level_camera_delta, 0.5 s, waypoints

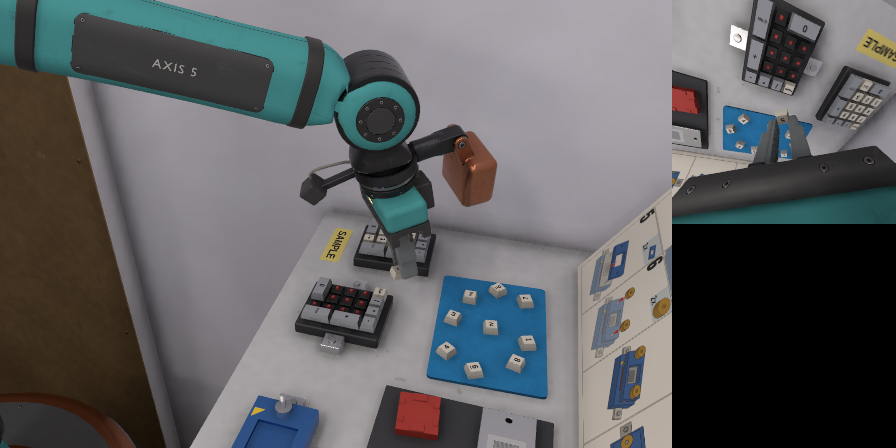R 78 480 612, 20 98 6, -27 0 96, 15. Camera 566, -1 57 82, 100 1 0

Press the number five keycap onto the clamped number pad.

R439516499500562500497
